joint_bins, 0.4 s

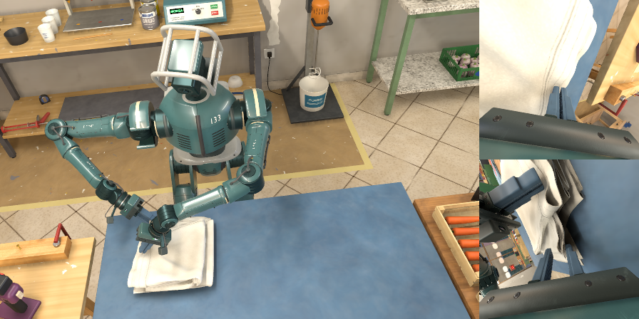R joints 87 98 -119 135 -64 22 -151, 317 -218 58, 38 73 -58, -25 -52 -82, 26. L joints 84 -10 -98 68 -84 47 75, 433 -248 57, 1 -57 -82, 1 -82 57, 2. Torso joints 333. Base. Camera 1245 93 1289, -70 3 -72, 10 99 -6

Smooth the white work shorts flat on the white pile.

142 143 116 124 147 142 100 59 133 131 132 131 132 133 128 19 127 128 128 128
